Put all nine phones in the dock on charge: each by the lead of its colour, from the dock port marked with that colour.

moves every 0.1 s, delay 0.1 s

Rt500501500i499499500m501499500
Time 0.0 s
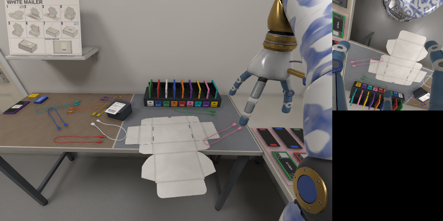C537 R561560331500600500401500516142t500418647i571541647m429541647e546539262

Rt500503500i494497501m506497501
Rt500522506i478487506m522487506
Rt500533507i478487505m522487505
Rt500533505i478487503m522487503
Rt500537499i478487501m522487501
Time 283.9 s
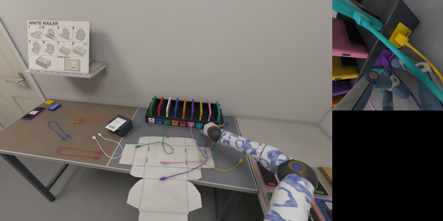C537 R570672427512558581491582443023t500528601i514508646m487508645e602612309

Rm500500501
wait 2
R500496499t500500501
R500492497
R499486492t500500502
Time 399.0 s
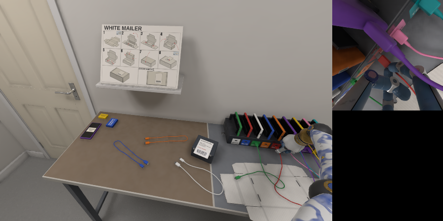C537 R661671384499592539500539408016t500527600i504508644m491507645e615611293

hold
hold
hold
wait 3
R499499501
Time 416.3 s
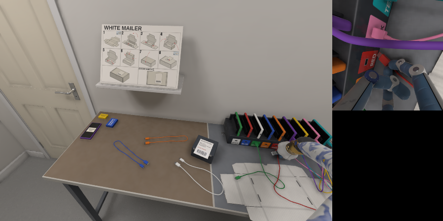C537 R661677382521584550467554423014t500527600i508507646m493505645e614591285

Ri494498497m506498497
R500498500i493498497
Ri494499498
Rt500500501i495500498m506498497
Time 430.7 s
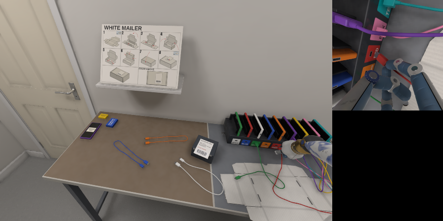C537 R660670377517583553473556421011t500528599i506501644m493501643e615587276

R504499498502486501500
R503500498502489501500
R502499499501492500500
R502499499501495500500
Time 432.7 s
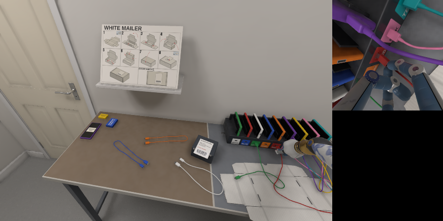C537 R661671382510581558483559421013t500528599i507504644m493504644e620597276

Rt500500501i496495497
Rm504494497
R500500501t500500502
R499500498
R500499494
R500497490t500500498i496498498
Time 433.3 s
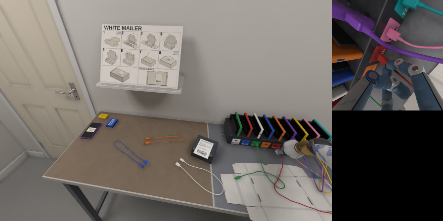C537 R660671381510580559483559421011t500528601i507500643m493500643e620596274

R501496489i497501499m504500498
R503495491
Rm505500498
hold
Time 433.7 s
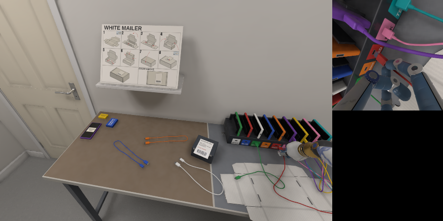C537 R661669378510580559483560421011t500528599i507501643m493501643e620594271

Rt500500501i496500499
hold
hold
R499501504501500499500
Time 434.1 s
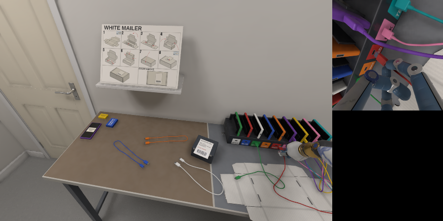C537 R661669378510580559483560421011t500528600i506501644m493501643e620594271

R498502508501501498500
R497503508501501498500
R497504505
R498505503
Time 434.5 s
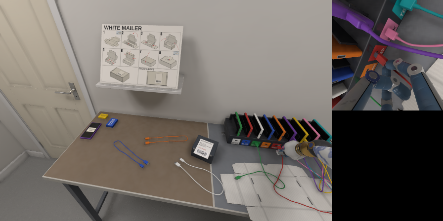C537 R660671381512579560484561422011t500528600i506501644m493501643e620594273

R498505503
hold
R500499502
R501497504
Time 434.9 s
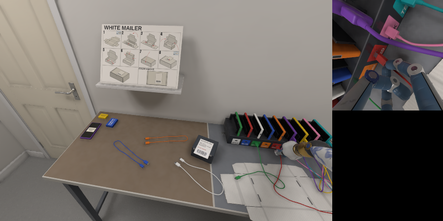C537 R660672381512579560484561422011t500528600i506501644m493501643e620595274

R501497506
R500498506
Rt500500501
Rt500500499i496496498m504495497
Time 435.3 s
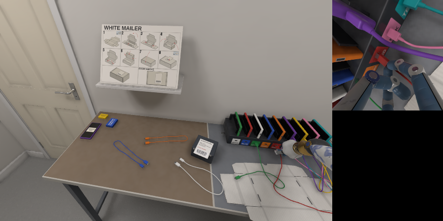C537 R660671382512580559484561422013t500528600i507504645m494505644e619596276

hold
Ri496495497
R500499503
R500499501m503494497
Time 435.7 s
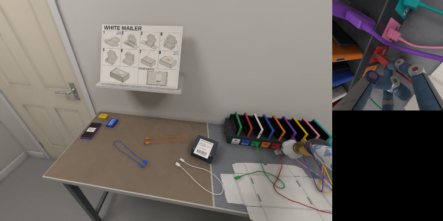C537 R660671382512580559484561422013t500528599i507504645m494505644e620596275

R499499498
R500498493
R500497490t500500502i496498498m503497498
R501496489t500500503i497501499m504500498
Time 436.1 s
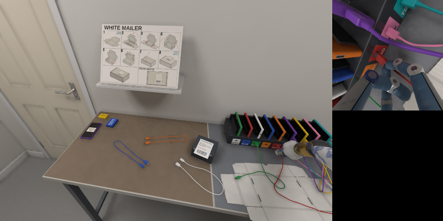C537 R660671380512579560484561422011t500528600i506500644m493500643e620594272

R501496491t500500502
R501497496t500500498
hold
Rm504499498
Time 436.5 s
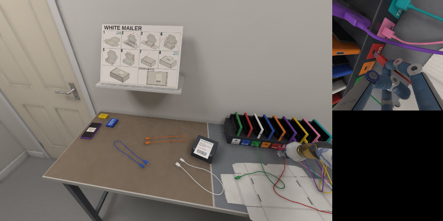C537 R660670377512579560484561422011t500528599i506501644m493501644e620593270

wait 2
R496501499499500500500
R490503498498501500500
R483506497496502501500e492485507
R479508496495502501500e489482509
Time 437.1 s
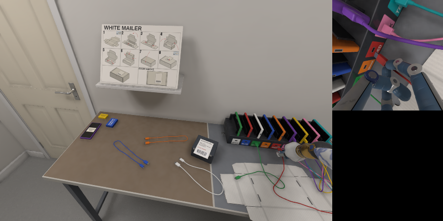C537 R658671377512580558483559421011t500528599i506501644m493501644e618589272

R479509496495502501500
R482509497496501501500
R488509498
R495510499499501500500
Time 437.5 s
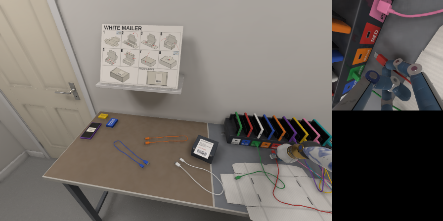C537 R649675375513584553481554418011t500528599i506501644m493501644e615585274

R499508500
R500505501
R500502500
hold
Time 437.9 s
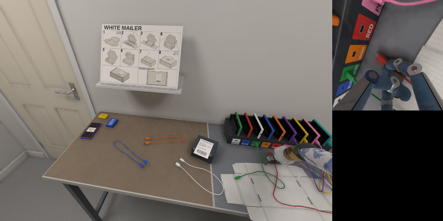C537 R649678375513584552480554418011t500528599i506501644m493501644e615585276

hold
hold
Rt500500502i506503500m494503500
Rt500499500
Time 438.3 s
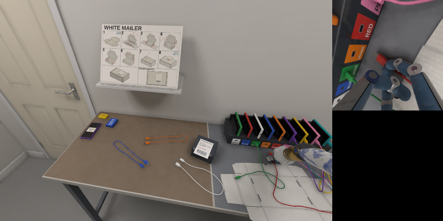C537 R649678375513584552480554418012t500528599i507501644m493502643e615585276

Ri506503500m494503500
Ri506505502m494505502
Ri503504503m497504503
Rt500501500m499503503
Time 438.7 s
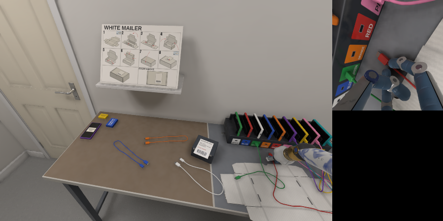C537 R649678375513584552480554418021t500527599i513506644m486506644e615585276

Rt500501501m501501502
Ri499500500
Rt500500502i499500500
Rt500500502
Rt500501502
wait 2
R500496500
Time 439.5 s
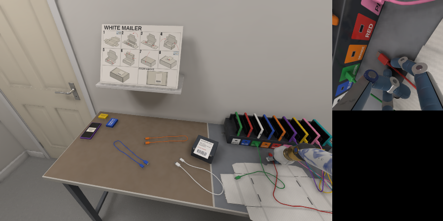C537 R649678375513584552480554418024t500529602i514508646m486508647e615585276

R500491500
R500484497501499500500
R499480493502498500500
R498483485504496499500
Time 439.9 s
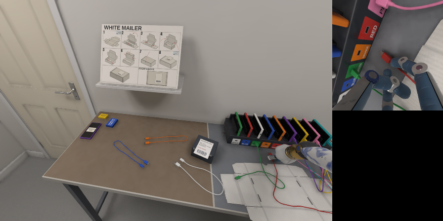C537 R648671373512583554482556419024t500529602i514508646m486508647e615583272

R497491480506495499500
R498498482506496500500
R499503489504497500500
R499504496
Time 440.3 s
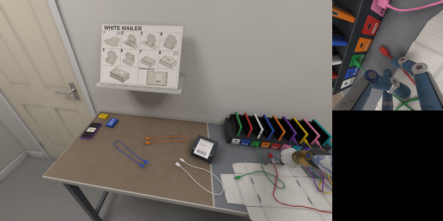C537 R648670367510579560487561422024t500529602i514508646m486508647e617582262

hold
hold
hold
R501503507498502500500
R502507514496504501500
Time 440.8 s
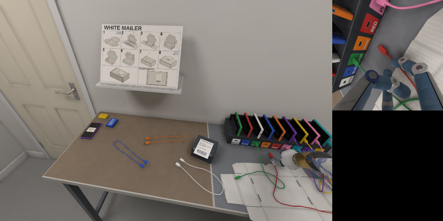C537 R648671367510579560487561422024t500529602i514508646m486508647e617582263

R501511519495505501500
R502514518496505501500
R501513512498503500500
R501510505
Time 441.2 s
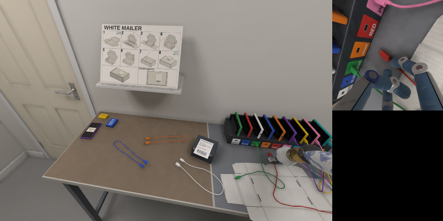C537 R649677374513583555480556420024t500529602i514508646m486508647e616585273

R501506504
R502504506
R501503505
R500502502
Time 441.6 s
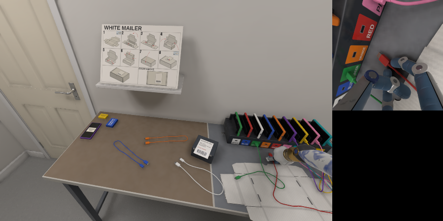C537 R649678376513583555480556420024t500529602i513507646m487507647e616587275

R500502500m500501500
R500502500i500502501m499502501
Rm499503501
Ri500504502m499505502
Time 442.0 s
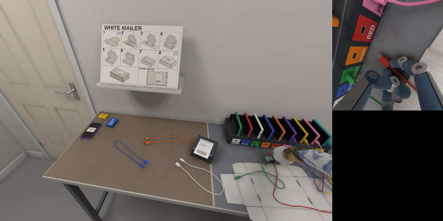C537 R649679377513583555481556420023t500529602i513507646m487507646e616587276

Ri493499500m507499499
Ri490496495m511496495
Ri491497495
Rt500499498i496500498m504499498
Ri497502500m504501499
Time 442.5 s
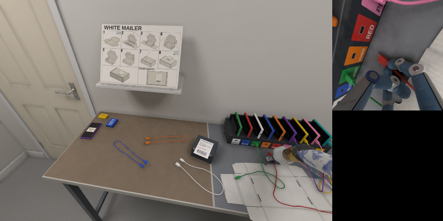C537 R649679376513583555481556420014t500529602i507504644m493504644e616587276

Ri499502501m501501500
Rm502500499
hold
hold
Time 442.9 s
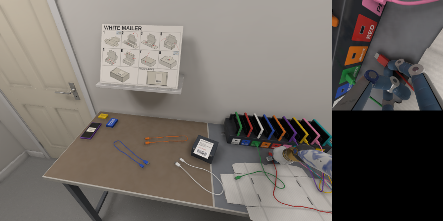C537 R649679376513583555481556420013t500528600i507505645m494505644e616587276

hold
R500497500t500500501i497500499m504499498
R500494500t500500499i495499498m506498497
R500490500t500500498i494498497
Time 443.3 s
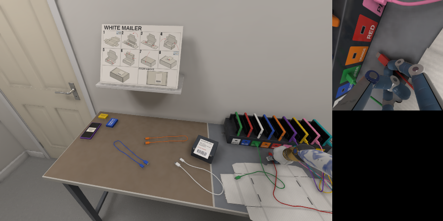C537 R649678376513583555481556420013t500528601i506505645m494505644e616587275

R500488500i493498497
R500489500i493499497
R500491501t500500501m507498497
hold
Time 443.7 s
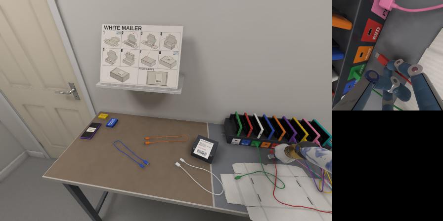C537 R649673377513583555481556420012t500528599i506504645m493504644e615585274

hold
hold
R500497499
R500492499
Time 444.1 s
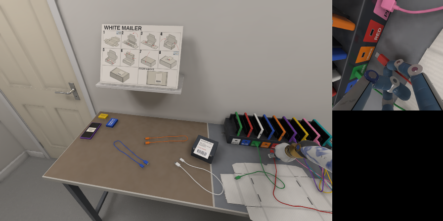C537 R649672376513583555481556420012t500528600i506504645m494504645e615584274

R500485500
R501479500e495489498
R507479496499499501500
R515483492499497501500
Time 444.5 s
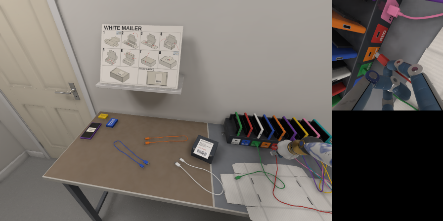C537 R651665376513583554481556419012t500528600i506504645m494504645e614581272

R523497490500495501500
R525509491500494501500
R519513499
R511512508500498500500
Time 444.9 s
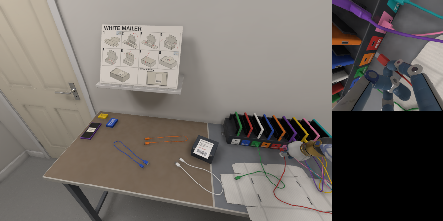C537 R659667373508583555485555418012t500528600i506504645m494504645e619590270

R504508513
R502504511
hold
hold
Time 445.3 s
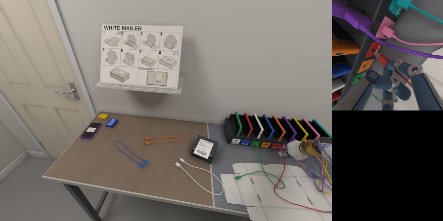C537 R661669377507583555486555418012t500528600i506504645m494504645e620594274

hold
hold
R502500507
R502501513
R499503512499500500500
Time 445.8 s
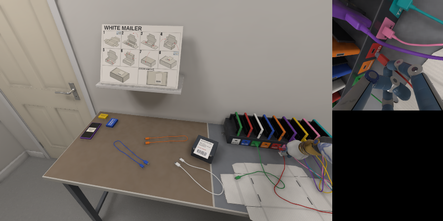C537 R661669379507583555486555418012t500528600i506504645m494504645e619596276

R498504506
R497505503
R498505502
hold
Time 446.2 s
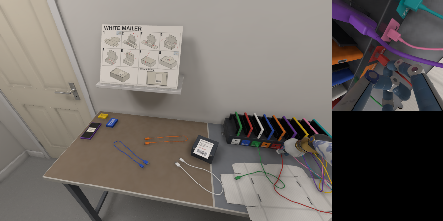C537 R660671382507584554486554417012t500528600i506504645m494504645e619597279

R500499501
R501497504
R501497507
R501498507
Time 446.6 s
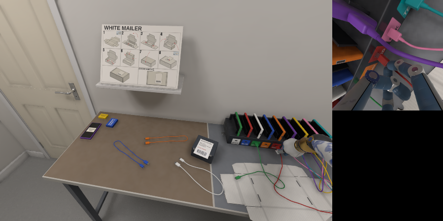C537 R661671383507584554486554417015t500528600i505507645m493507645e619598280

Ri495495496m508494495
R501500503501500500500t500500501i495493496m508493495
hold
Rt500500502i496493497m507493495
